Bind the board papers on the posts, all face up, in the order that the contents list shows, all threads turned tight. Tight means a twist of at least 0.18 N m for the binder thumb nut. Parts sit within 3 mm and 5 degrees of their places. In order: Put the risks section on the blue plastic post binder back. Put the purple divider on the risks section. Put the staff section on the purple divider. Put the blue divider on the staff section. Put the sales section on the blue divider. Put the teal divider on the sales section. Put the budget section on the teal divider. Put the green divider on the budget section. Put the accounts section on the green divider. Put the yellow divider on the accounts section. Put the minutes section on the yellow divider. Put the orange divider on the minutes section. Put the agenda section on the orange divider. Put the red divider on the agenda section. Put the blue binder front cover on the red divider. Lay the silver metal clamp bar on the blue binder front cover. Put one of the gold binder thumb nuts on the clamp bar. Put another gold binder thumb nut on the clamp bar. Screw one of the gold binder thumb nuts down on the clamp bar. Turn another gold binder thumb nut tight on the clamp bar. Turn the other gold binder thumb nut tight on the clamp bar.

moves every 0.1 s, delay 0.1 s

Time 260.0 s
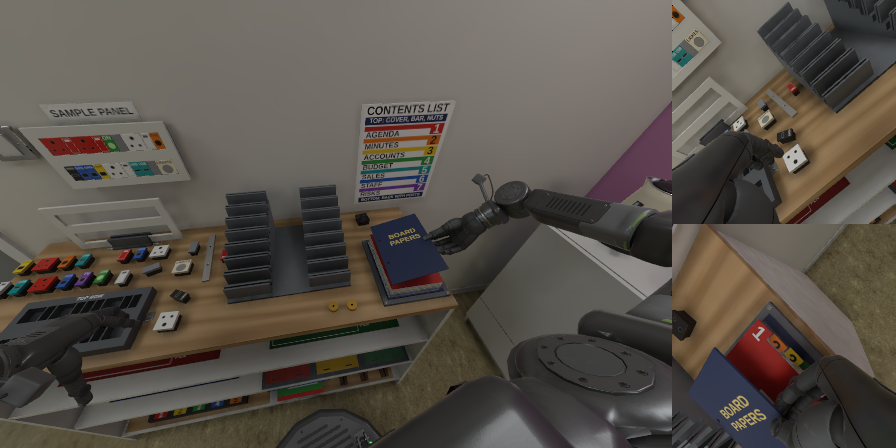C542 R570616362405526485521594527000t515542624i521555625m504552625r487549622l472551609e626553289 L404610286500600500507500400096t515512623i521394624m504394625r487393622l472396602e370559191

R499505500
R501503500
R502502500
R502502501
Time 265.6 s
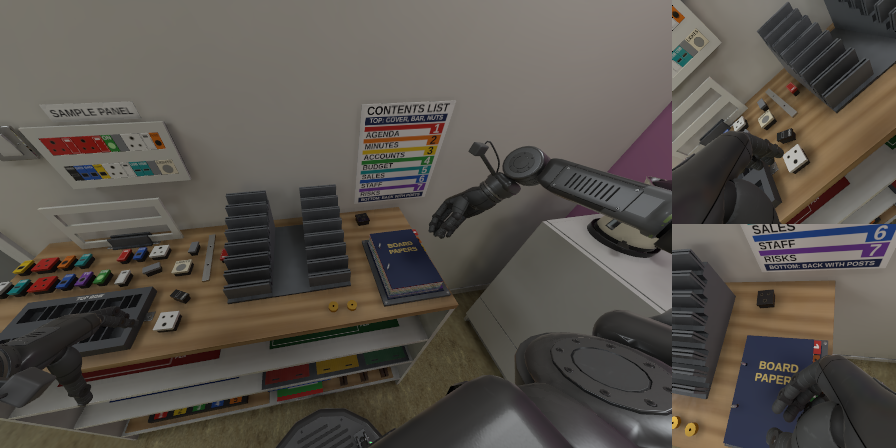C542 R569601354444567452491553584013t515533624i521561625m504561626r487561621l473563609e628550284 L404610286500600500507500400096t515512623i521394624m504394625r487393622l472396602e370559191

R487499491516482495500
R488500491515481494500
R488499491515481494500
R488500491516482495500
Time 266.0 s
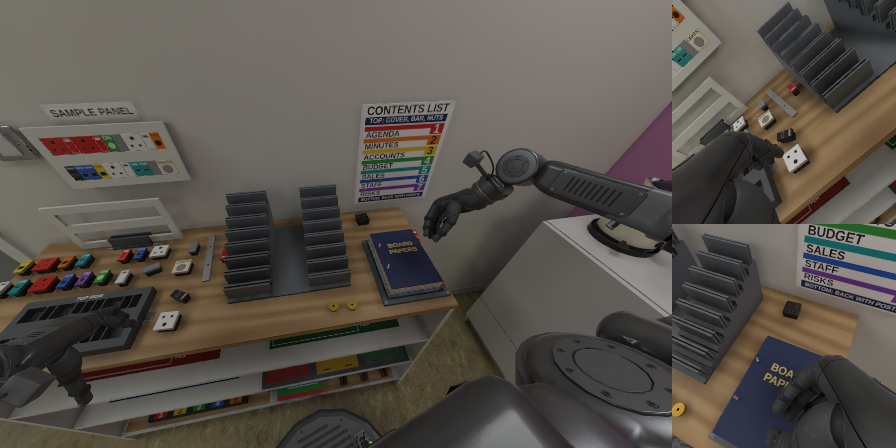C542 R565601351462581455472536589013t515533624i521561625m504561626r487561621l473563609e629549283 L404610286500600500507500400096t515512623i521394624m504394625r487393622l472396602e370559191

R488500490516481495500
R488500490516481495500
R488500490515482494500
R488500490515482494500
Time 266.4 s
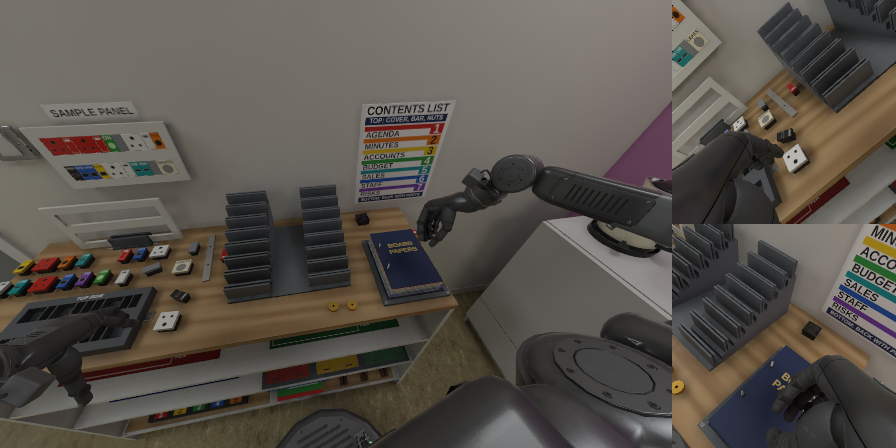C542 R561602347479592468451519585013t515533624i521561625m504561626r487561621l473563609e629548280 L404610286500600500507500400096t515512623i521394624m504394625r487393622l472396602e370559191

R488500490516482495500
R488500490516481495500
R488501490515482495500
R489501491514483495500
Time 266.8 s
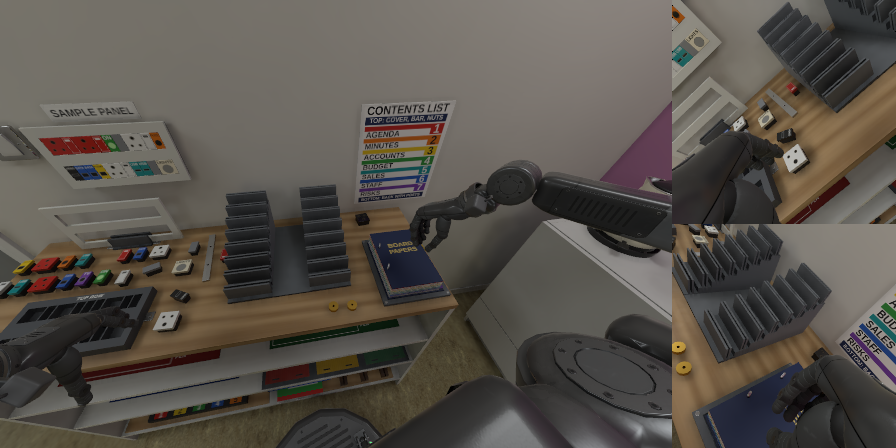C542 R557602344493599485431506572013t515533624i521561625m504561626r487561621l473563609e630546278 L404610286500600500507500400096t515512623i521394624m504394625r487393622l472396602e370559191

R492500492512486496500e501501494
R494500495508490497500
R496500498504495499500
hold
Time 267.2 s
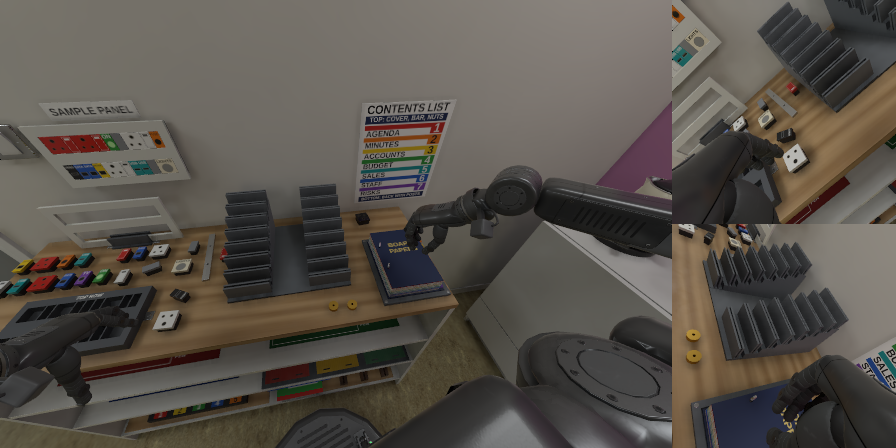C542 R554602341500600499420500560013t515533624i521561625m504561626r487561621l473563609e631546276 L405610286500600500507500400096t515512623i521394624m504394625r487393622l472396602e370559191

R500500500500499500500
hold
R500499501500500500500
R499499501
hold
B501500496
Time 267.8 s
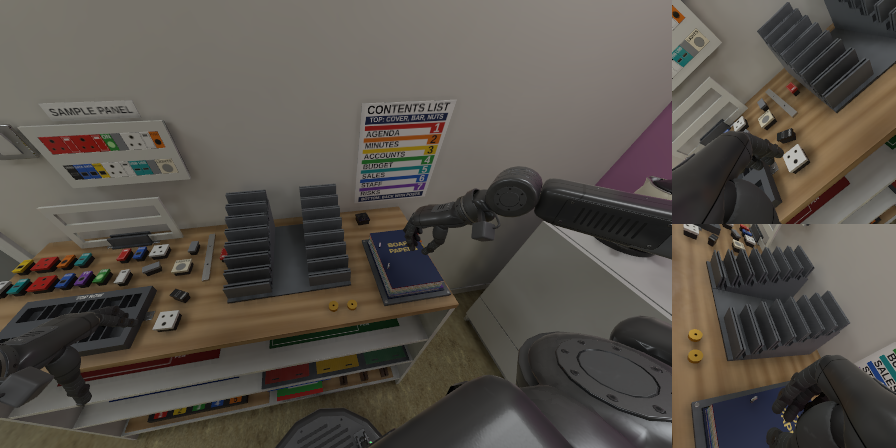C542 R554602341500600500419500559013t515533624i521561625m504561626r487561621l473563609e631546275 L404610285500600500507500400096t515512623i521394624m504394625r487393622l472396602e370559191

B502502485
B504504469
B506506453
B508507441
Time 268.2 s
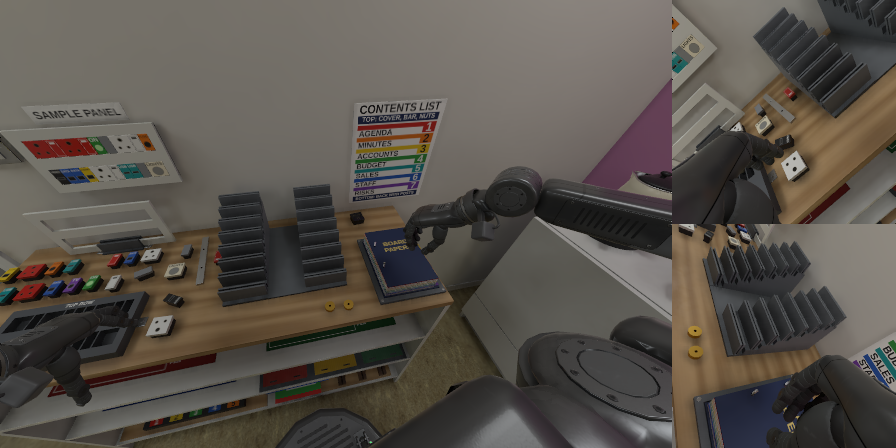C542 R554602341500600500419500559013t515533624i521561625m504561626r487561621l473563609e630546276 L404609285500600500507500400096t515512623i521394624m504394625r487393622l472396602e369559191

B509507434
B510508431
B510508432
B509507438
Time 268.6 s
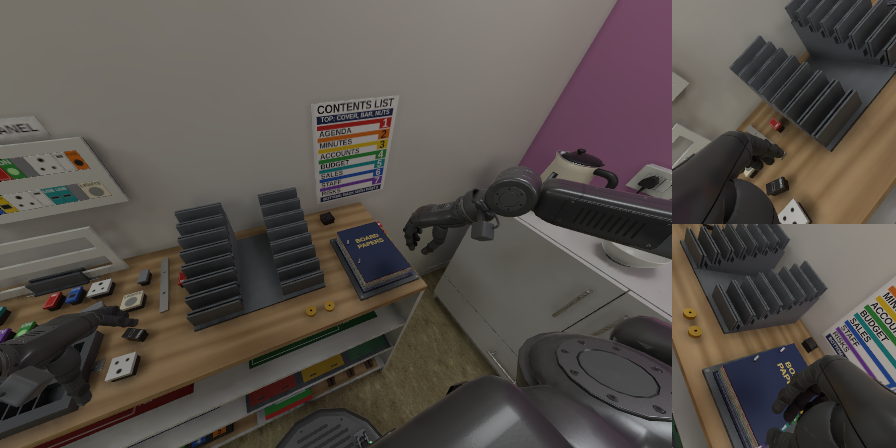C542 R554602341500600500419500559013t515533624i521561625m504561626r487561621l473563609e631546276 L404610286500600500507500400096t515512623i521394624m504394625r487393622l472396602e370559191

B507506447
R500500501 B505505461
B503503476
hold
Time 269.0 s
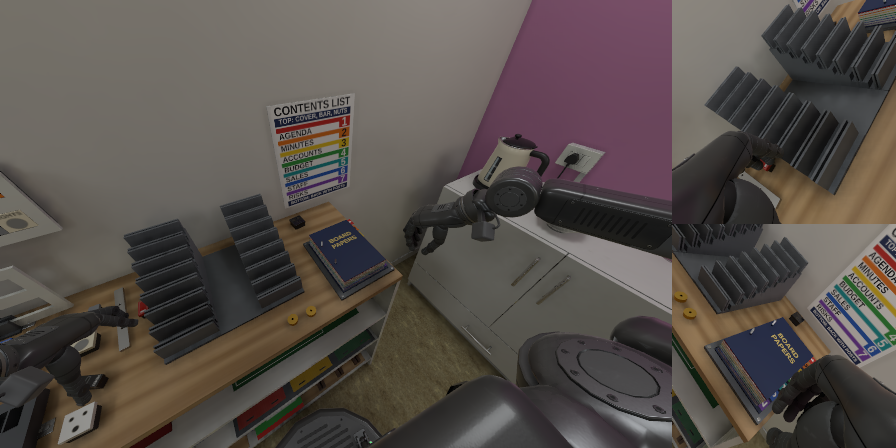C542 R554602341500600500419500559013t515533624i521561625m504561626r487561621l473563609e631546275 L405610285500600500507500400096t515512623i521394624m504394625r487393622l472396602e370559191

hold
B500500500
Lm500503500
Li498500500m500520498r500513502l500503502
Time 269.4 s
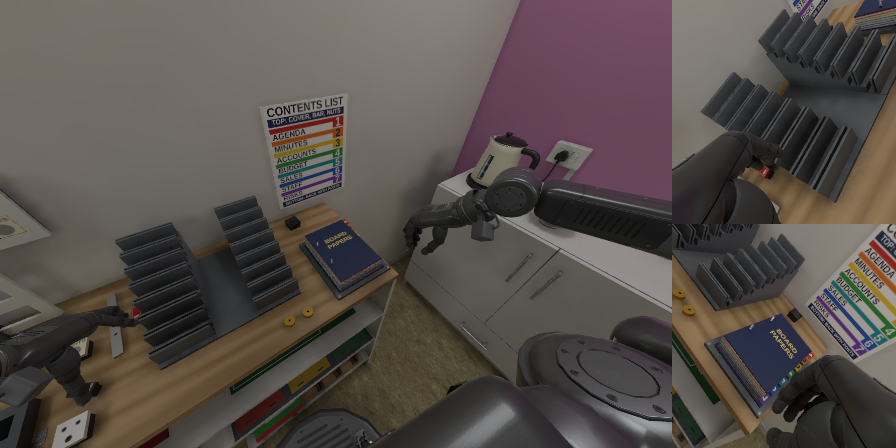C542 R554602341500600500419500559013t515533624i521561625m504561626r487561621l473563609e630546276 L404610285500600500507500400096t515512623i521394624m504394625r487393622l472396602e370559191

Li496500500m500547483r500540494l502524507
Li495500500m502555459r502561468l506556494
Lm502537455r503549450l507560465
Li498500500m502514469r502522455l504536454
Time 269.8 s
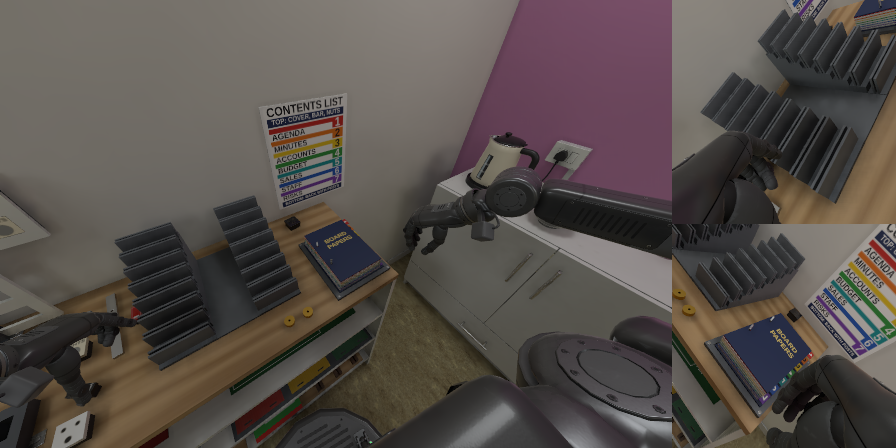C542 R554602341500600500419500559013t515533624i521561625m504561626r487561621l473563609e631546275 L405610285500600500507500400079t515512623i517394624m504443606r488438613l474426609e370559191

Ll501507468
Lm500501496l500499487
Lr500500498
L497501502500501500500m500500499r500500498l501500498
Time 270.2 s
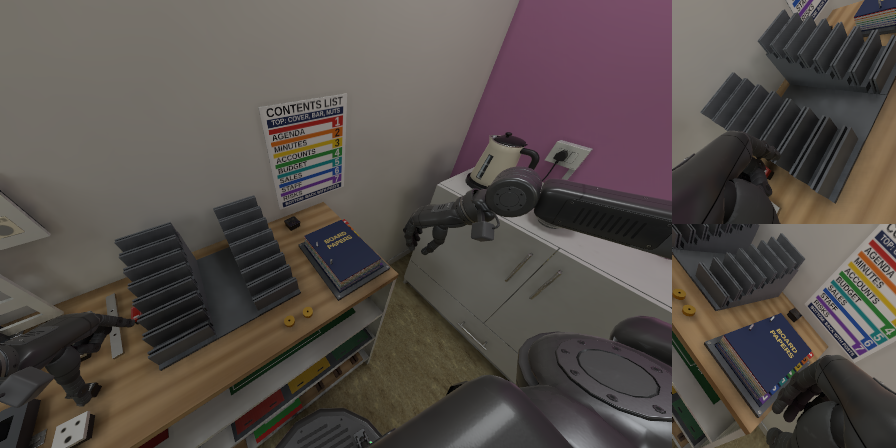C542 R554602341500600500419500559013t515533624i521561625m504561626r487561621l473563609e631546276 L404610285500600500507500400072t515512623i515395624m506457575r490460568l478461563e370559191

L495502504500503501500t500499500i500501500l501500498
L489505508500507501500t500494502i500506502
L484508512501510502500t500489501i500511501l500500499
L479511516501513502500t500486500i500515498
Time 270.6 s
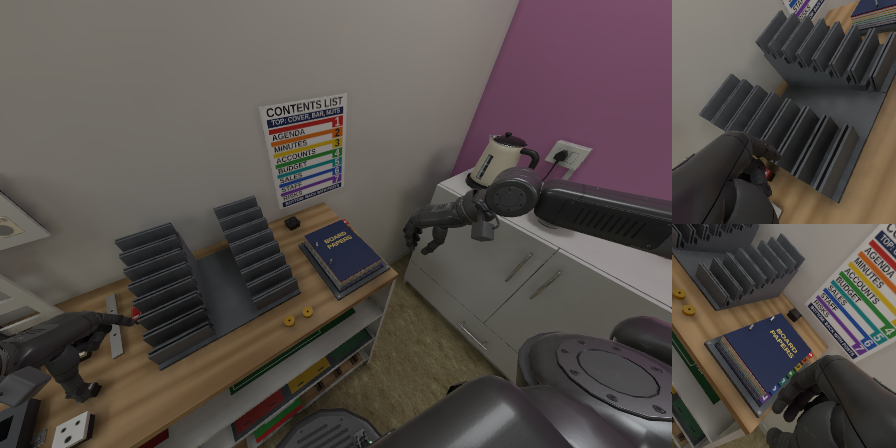C542 R554602341500600500419500559013t515533624i521561625m504561626r487561621l473563609e631546276 L403611287499600500502500400069t515510624i515397624m506457574r490460566l479461560e370559191

L475512518501516503500t500489498i500511496
L473513520501517503500t500491493i500510489
L472514520502517503500t500489486i500512485
L473514520502518503500t501490485i501511487
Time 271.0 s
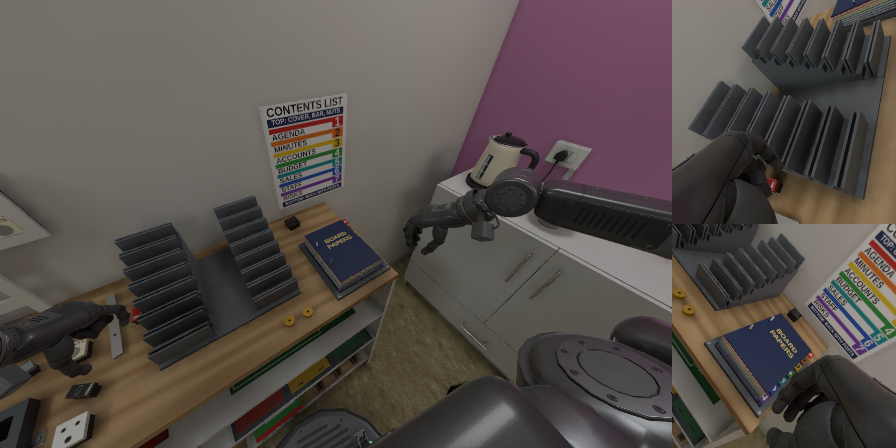C542 R554602341500600500419500559013t515533624i521561625m504561626r487561621l473563609e631546275 L393615294496600502482501402044t515494622i515415620m506457574r490460566l479461560e369561194

L473513519502518503500t501490489i501509494
L473513519502518504500t501490495i501504499
L473513519501517504500t500492497i501505498m500500499r500500499l500500499
L473513520501517504500t500498500i501503500m500499500r501500500l501500500
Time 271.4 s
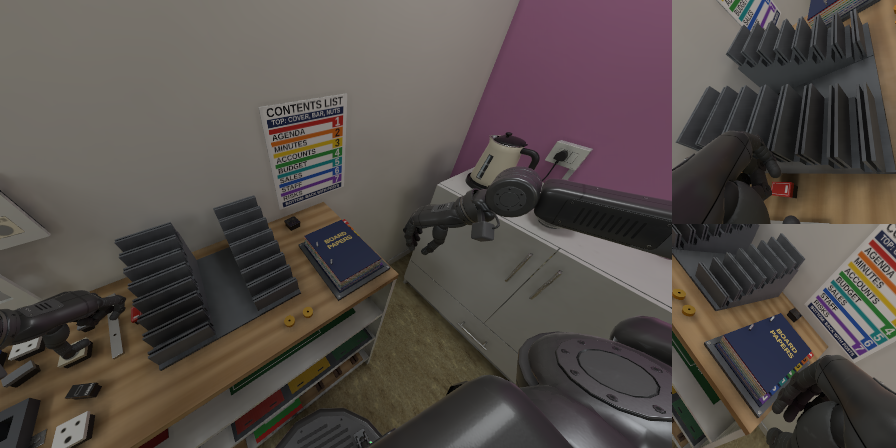C542 R554602341500600500419500559013t515533624i521561625m504561626r487561621l473563609e631546275 L383621302493600506458502409024t517481607i517427608m506457574r490460566l479461560e368564202

L473513520502518503500t500499500i500502500m500500501
L473513519502517503500m500500501r500500501
L475513517501516503500t500498499i500503499
L478511515501514503500t501491497i502510496m500500497r500500498l500500498
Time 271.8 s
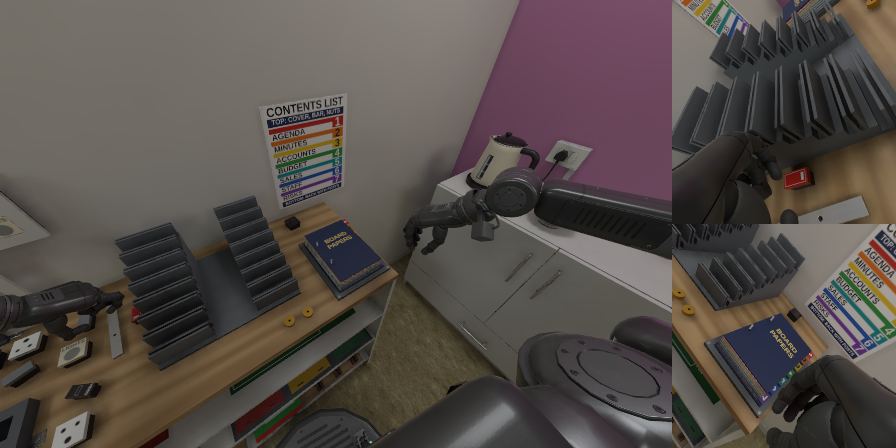C542 R554602341500600500419500559013t515533624i521561625m504561626r487561621l473563609e631546275 L372626310491599510438502422019t517477606i517430607m506456575r490460566l479461560e369569212

L482509513501513503500t500499500i500499500m500500499r500499500l500499500
L486506510501509503500m500500501r500500501e503503519
L491503507501506502500r500500501l500500501e502500513
L495501503t500502501m500500501
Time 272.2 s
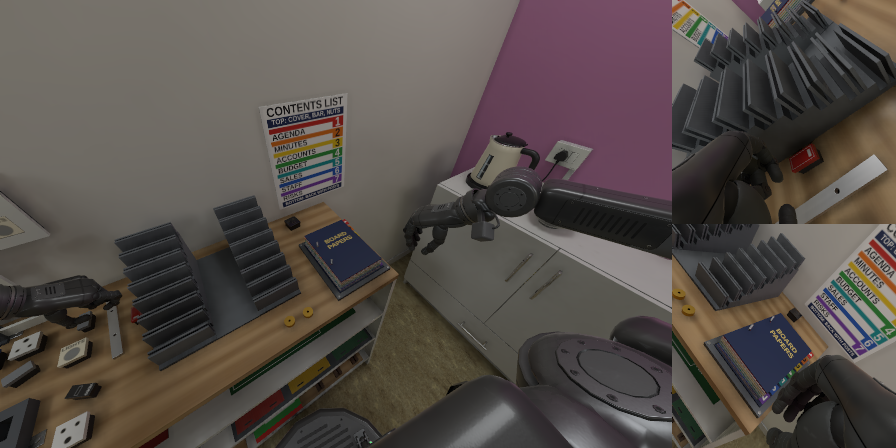C542 R554602341500600500419500559013t515533624i521561625m504561626r487561621l473563609e631546275 L364630315489599513425500434015t517474606i517432607m506457573r490460566l479461559e370573223

hold
hold
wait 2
L499500500
L498500500
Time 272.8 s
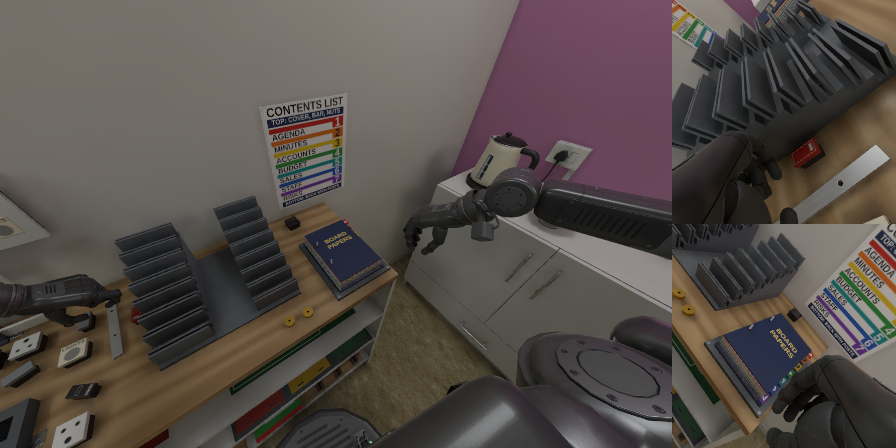C542 R554602341500600500419500559013t515533624i521561625m504561626r487561621l473563609e631546275 L363631316489598513424500435017t517476607i517430607m506457574r490460566l479461560e370573224

hold
hold
hold
L499504501500499500500
L498509502500497500500
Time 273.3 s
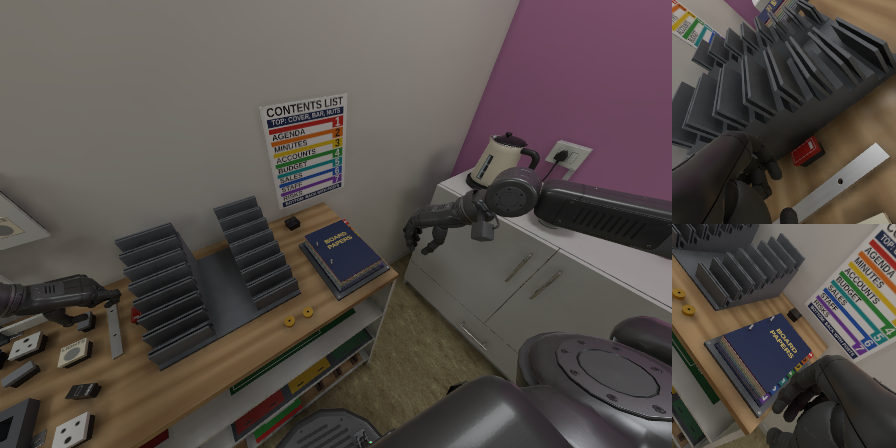C542 R554602341500600500419500559013t515533624i521561625m504561626r487561621l473563609e631546275 L363631316489598513424500435017t517476607i517430607m506457574r490460566l479461560e370573224

L496516503500495500500
L496520504500494500500
L497521503500495500500
L498519502
